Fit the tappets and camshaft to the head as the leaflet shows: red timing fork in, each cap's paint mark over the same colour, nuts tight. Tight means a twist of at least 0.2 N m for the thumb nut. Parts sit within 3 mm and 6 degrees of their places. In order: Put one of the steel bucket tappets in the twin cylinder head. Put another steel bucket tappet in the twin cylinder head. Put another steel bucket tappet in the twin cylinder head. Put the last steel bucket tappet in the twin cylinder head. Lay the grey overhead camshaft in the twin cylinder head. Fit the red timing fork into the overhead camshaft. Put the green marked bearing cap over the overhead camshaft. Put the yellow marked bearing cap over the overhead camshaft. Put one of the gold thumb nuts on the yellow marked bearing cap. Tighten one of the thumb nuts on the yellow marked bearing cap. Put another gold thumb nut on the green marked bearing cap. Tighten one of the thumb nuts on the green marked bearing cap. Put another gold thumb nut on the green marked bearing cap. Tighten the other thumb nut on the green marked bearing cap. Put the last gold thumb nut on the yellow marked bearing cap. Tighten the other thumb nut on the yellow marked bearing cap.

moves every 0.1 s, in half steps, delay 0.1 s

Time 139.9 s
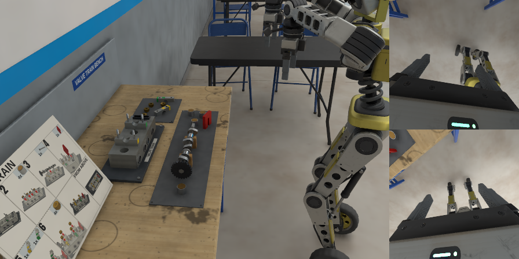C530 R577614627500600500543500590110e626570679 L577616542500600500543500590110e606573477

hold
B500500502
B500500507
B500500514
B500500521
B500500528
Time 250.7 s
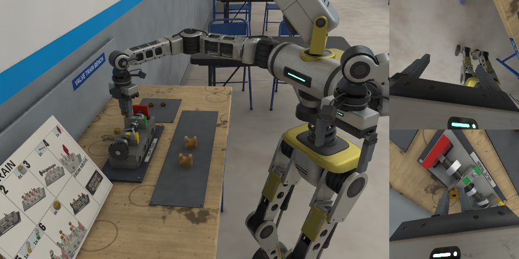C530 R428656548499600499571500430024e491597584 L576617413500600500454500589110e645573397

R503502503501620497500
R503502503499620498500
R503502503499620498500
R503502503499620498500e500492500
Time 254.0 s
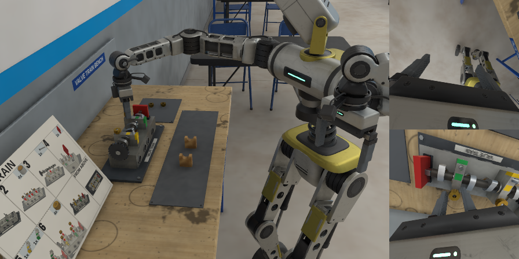C530 R429657548500600500542500409033e491598584 L576616413500600500454500589110e645573397

R500500500500378500500
R500498500500378500500
R500500500500378500500
R500500500499378498500
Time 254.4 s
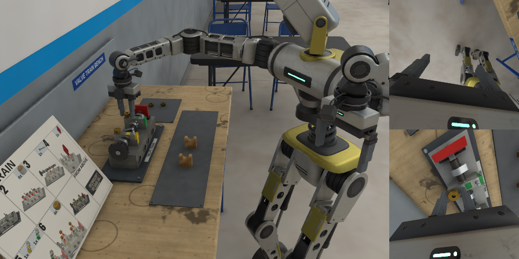C530 R429657548500600500597500476033e491597584 L576617413500600500454500589110e645573397

R500502500500376500500
R500500500500376500500
R501500502500378500500
R500500500500386500481
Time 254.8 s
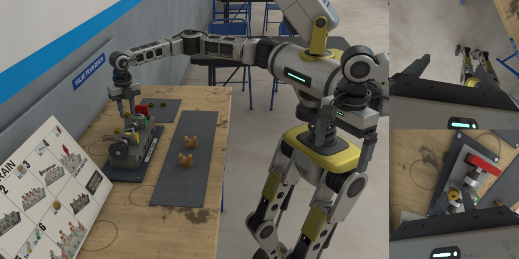C530 R429657548500600500579500561033e491598584 L576617413500600500454500589110e645573397

R500500500500420500500
hold
R501500502502534499500e501490497
R501500502502590499500
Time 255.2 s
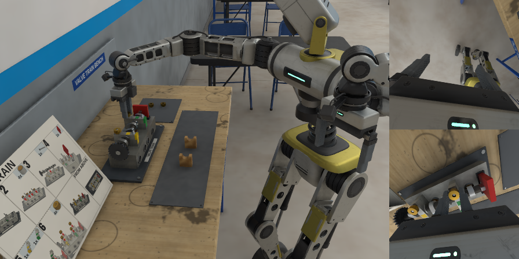C530 R429657548500600500533500594024e491599584 L576617413500600500454500589110e645573397

R501500502502618499500
R501500502499624498500
R501500504499624498500
R503500503502624499500
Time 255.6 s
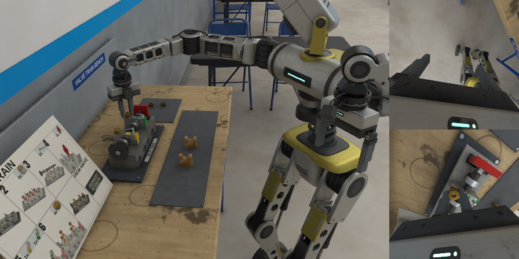C530 R428657548500600500589500546024e491598584 L576617413500600500454500589110e645573397

R503500503502624499500
R503500503499622498500
R503500503499622498500
R503500503499622498500e500490500
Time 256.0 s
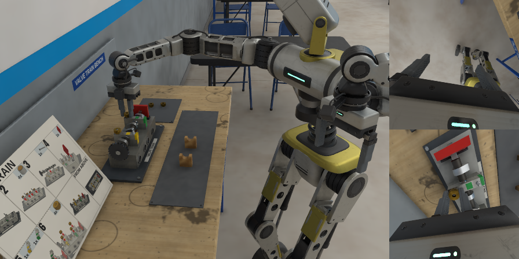C530 R428657548500600500591500459024e491598584 L575617413500600500454500589110e645573397

R503500503499624498500
R503500503499624498500
R503500503499622498500
R503500501499622498500
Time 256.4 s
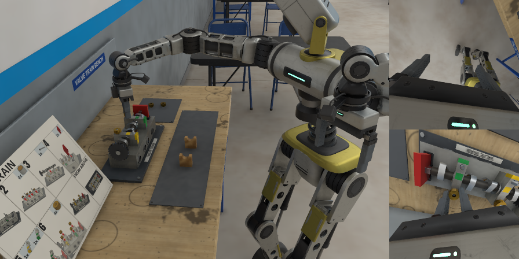C530 R428657548499600499525500403024e491597584 L576617413500600500454500589110e645573397

R503500501499622498500
R503500501499622498500
R503500501500622500500
R503500501500624500500
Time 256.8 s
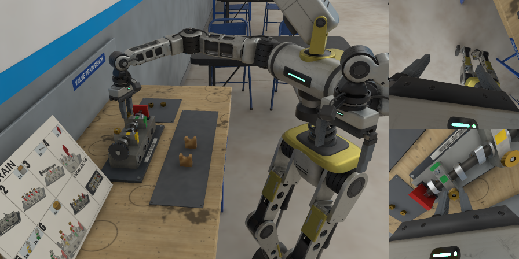C530 R428657548499600500441499419024e491597584 L576617413500600500454500589110e645573397

R503500501500624500500e500494500
R503500501500622500500
R503500501500622500500
R503500501500614500500
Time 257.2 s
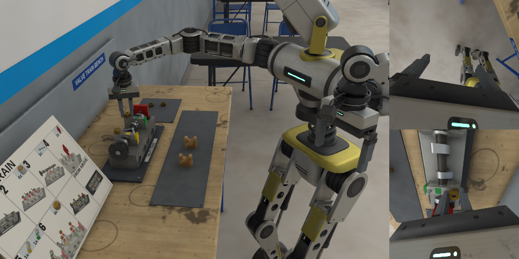C530 R428657548499600500400499496024e491596584 L576617413500600500454500589110e645573397

R503500501500574500500
hold
hold
hold
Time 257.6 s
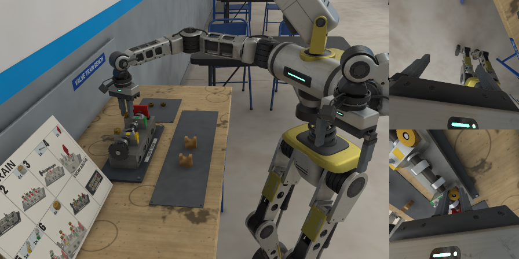C530 R428657548499600500413499549024e491596584 L576617413500600500454500589110e645573397

R503500501500488500510
R503500501500470500500
R501500502500432500500
R500500500500398500500e500496500
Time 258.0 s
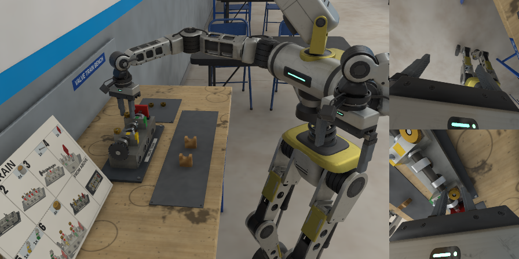C530 R429657549499600500409499541034e491596584 L576617413500600500454500589110e645573397

R499500498500382500500
R499500498500378500500
R500500500500378500500
R500500500500378500500
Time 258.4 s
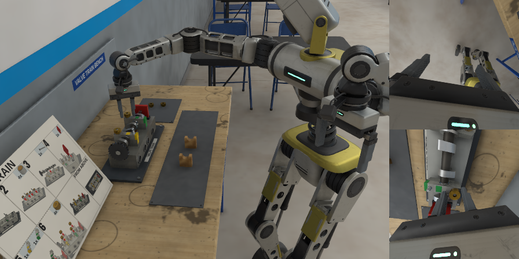C530 R429657548500600500407500462034e491596584 L576617413500600500454500589110e645573397

R500500500500378500500
R500500500500376500500
R500500500500376500500
R500500500500378500500e499496498
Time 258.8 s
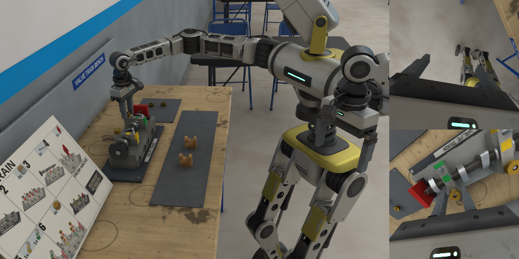C530 R429657548500600500472500404034e491597584 L576617413500600500454500589110e645573397

R500500500500378500500
R500500500500378500500
R500500500500378500500
R500500500500378500500
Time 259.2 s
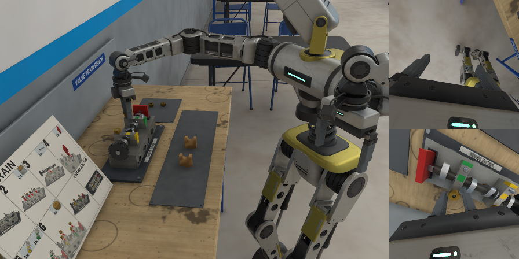C530 R429657548500600500557500418034e491597584 L576617413500600500454500589110e645573397

R500500500500378500500
R500500500500378500500
R500500500500378500500
R500500500500378500500
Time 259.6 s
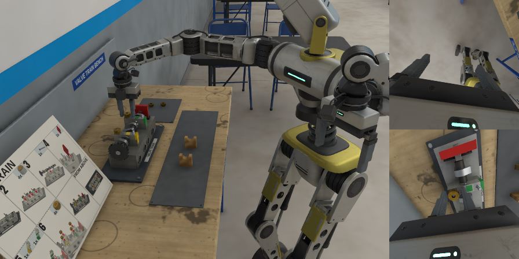C530 R429657548500600500600500493034e491598584 L576617413500600500454500589110e645573397

R500500500499378498500e499496496
R500500500499376498500
R500500500500376500500
R500500500500384500481
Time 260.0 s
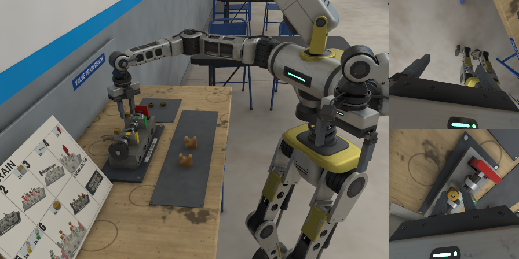C530 R429657548501600500568500574034e491598584 L576616413500600500454500589110e645573397

R498500501500420500500
hold
R499500503500536500500
R501500502500592500500
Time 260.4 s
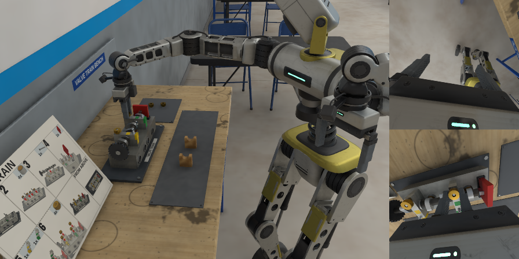C530 R429657548500600500516500599024e491599584 L576617413500600500454500589110e645573397

R501500502500618500500
R501500502500624500500e500492500
R501500504500626500500
R501500504500626500500
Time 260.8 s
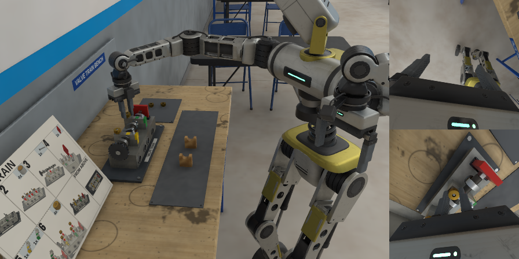C530 R429657548500600500579500562024e491598584 L576617413500600500454500589110e645573397

R501500504502626499500
R501500504502626499500
R501500504500626500500
R504500505500624500500
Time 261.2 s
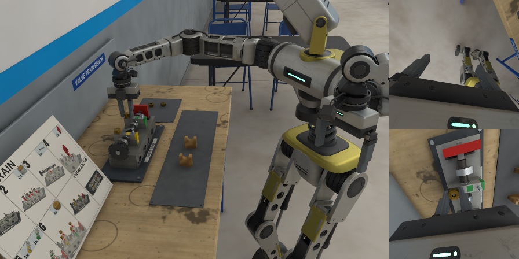C530 R428657548500600500597500477024e491598584 L576617413500600500454500589110e645573397

R504500505502624499500e500490500
R503500503501626497500
R503500503501626497500
R503500503499626498500
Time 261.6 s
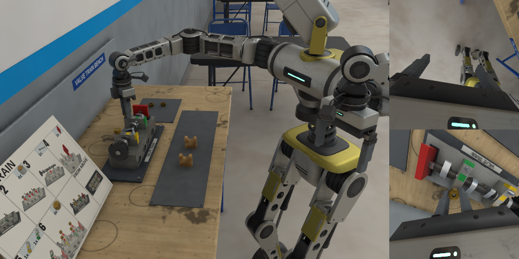C530 R428657548499600499543500410023e491597584 L576617413500600500454500589110e645573397

R505500502499626498500
R505500502499626498500
R505500502499624498500
R504500500499624498500
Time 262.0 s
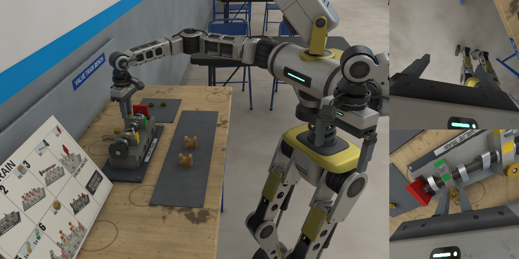C530 R428657548499600500456499410023e491597584 L575617413500600500454500589110e645573397

R504500500499626498500
R504500500499626498500e499492498
R503500501500624500500
R502500499500616500500
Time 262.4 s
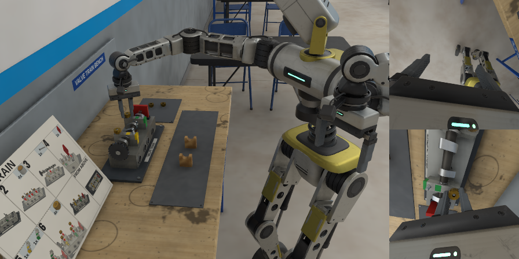C530 R428657548499600500402499478023e491596584 L576616413500600500454500589110e645573397

R502500499500576500500
R502500499500530500500
hold
hold
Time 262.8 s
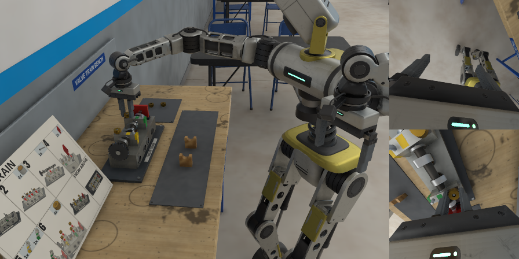C530 R429657548500600500406499533023e491596584 L576617413500600500454500589110e645573397

R502500499500488500510
R502500499500470500500
R500500500500434500500
R500500500500398500500
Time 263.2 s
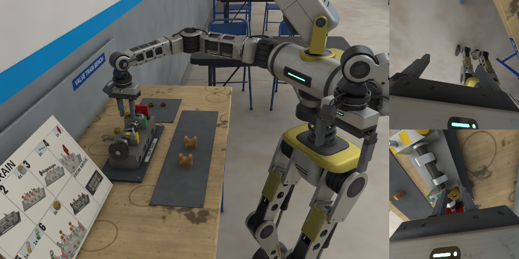C530 R429657548500600500403500524033e491596584 L576617413500600500454500589110e645573397

R500500500500382500500
R500500500500378500500
R500500500500378500500
R500500500500378500500e499494498
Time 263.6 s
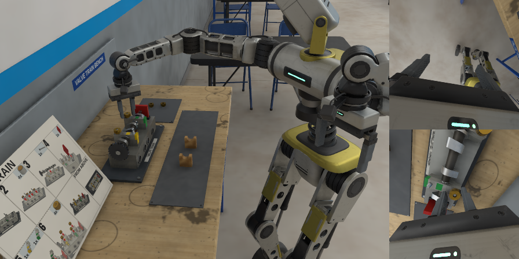C530 R429657548500600500415500447033e491597584 L576617413500600500454500589110e645573397

R500500500500378500500
R500498500500376500500
R500500500500376500500
R500502500500378500500
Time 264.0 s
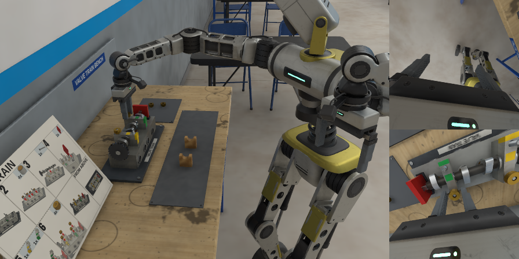C530 R429657548500600500489500401033e491597584 L576617413500600500454500589110e645573397

R500500500500378500500
R500500500500378500500
R498500501500378500500
R500500500500378500500
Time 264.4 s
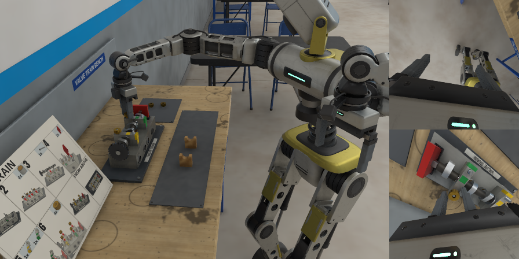C530 R429657548500600500570500429033e491598584 L576616413500600500454500589110e645573397

R500500500500378500500
R500500500500378500500e499494498
R500500500500378500500
R500500500500376500500
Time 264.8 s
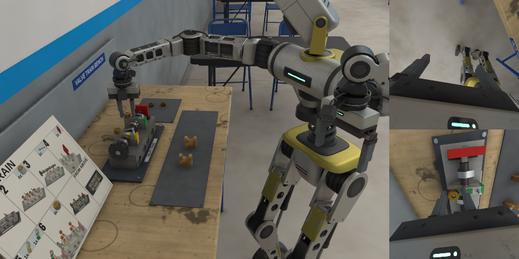C530 R429658548500600500599500510033e491598584 L576616413500600500454500589110e645573397

R501502502500376500500
R500500500500378500500
R500498500500378500500
R500500500502384499481
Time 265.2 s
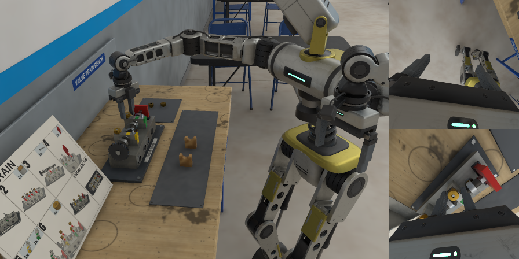C530 R429657549500600500554500584033e491598584 L576617413500600500454500589110e645573397

R500500500500420500500
hold
R501500502500534500500
R501500502500590500500
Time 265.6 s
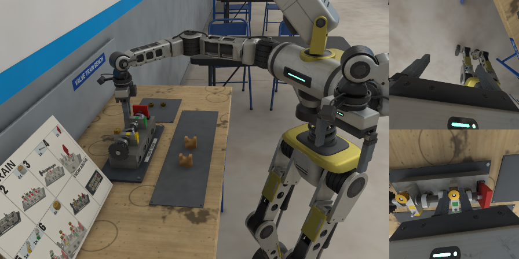C530 R429657548500600500499500600024e491599584 L576617413500600500454500589110e645573397

R501500502500618500500e500494500
R501500502500626500500
R501500502500626500500
R501500504500626500500
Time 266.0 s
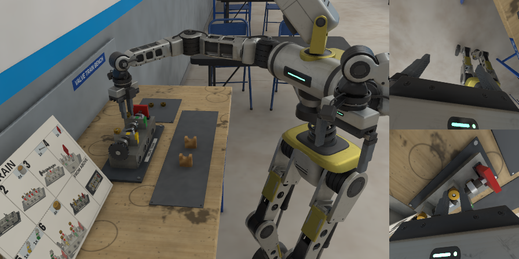C530 R429657548500600500567500574024e491598584 L576617413500600500454500589110e645573397

R501500504500624500500
R501500504500624500500e500492500
R501500504500626500500
R501500504500626500500
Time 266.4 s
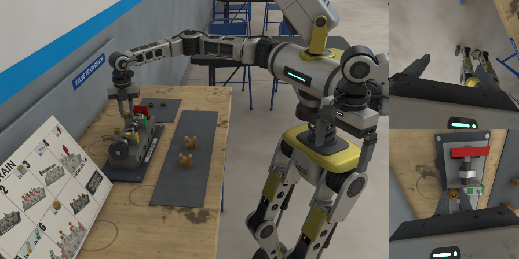C530 R428657548500600500600500495024e491598584 L576617413500600500454500589110e645573397

R503500503500626500500
R503500503500624500500
R503500503500624500500
R503500503499624498500
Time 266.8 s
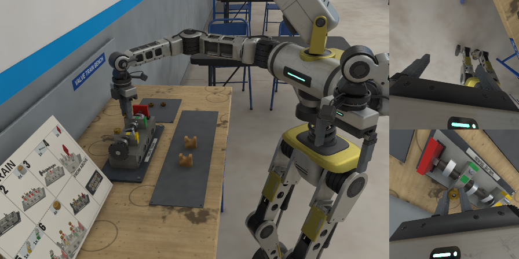C530 R428657548500600500558500418024e491598584 L575617413500600500454500589110e645573397

R503500503499626498500
R505500502499626498500e500490500
R505500502499624498500
R504500500499624498500
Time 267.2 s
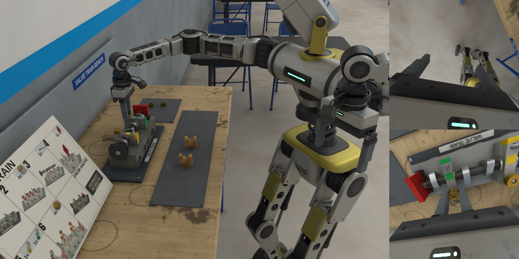C530 R428658548499600500472500404024e491597584 L575617413500600500454500589110e645573397

R504500500499626498500
R504500500500626500500
R503500501500626500500
R501500504500618500500
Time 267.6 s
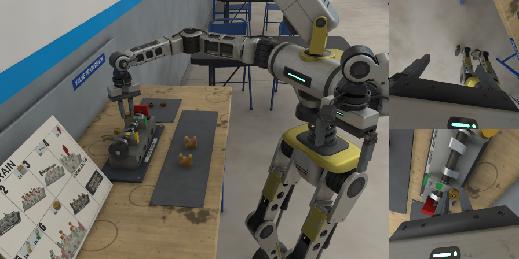C530 R429658548499600500408499461024e491596584 L576617413500600500454500589110e645573397

R501500504499578498500
hold
hold
hold
